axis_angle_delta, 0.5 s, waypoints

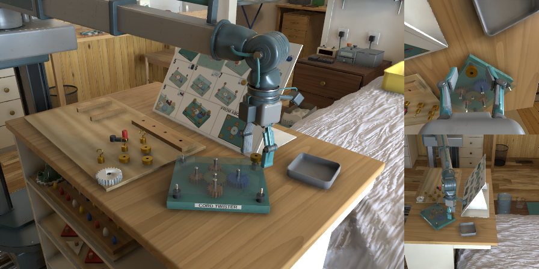R 986 173 58, 0 0 -100, 96 -28 0, 60. Base. Camera 1342 -390 430, -61 66 -44, 73 69 2

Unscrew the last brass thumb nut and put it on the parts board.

position: 0.0 0.0 0.0; rotation: 0.00 0.00 -1.00 49.7; gripper: 0.3
base: 0.0 0.0 0.0
